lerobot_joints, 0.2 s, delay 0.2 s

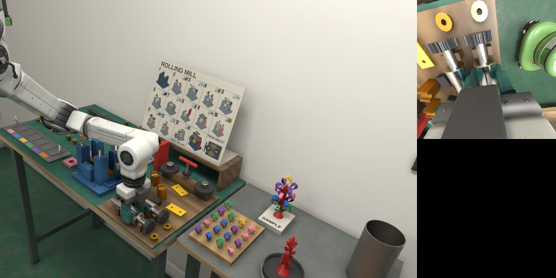R joints -41 49 102 109 -47 -94 11, 632 -171 35, 0 0 -100, -99 -13 0, 42. Torso joints 565. Base. Camera 179 -851 741, 66 59 -46, 71 -70 12
{"j1.pos": -41.2, "j2.pos": 48.6, "j3.pos": 102.3, "j4.pos": 108.8, "j5.pos": -47.3, "j6.pos": -93.7, "j7.pos": 11.4, "grip.pos": 45, "t1.pos": 564.5, "forward.pos": 0.0, "left.pos": 0.0, "turn_left.pos": 0.0}

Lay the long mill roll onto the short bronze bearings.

{"j1.pos": -40.5, "j2.pos": 50.5, "j3.pos": 98.7, "j4.pos": 113.0, "j5.pos": -50.4, "j6.pos": -98.3, "j7.pos": 9.5, "grip.pos": 34, "t1.pos": 564.8, "forward.pos": 0.1, "left.pos": 0.0, "turn_left.pos": 0.0}
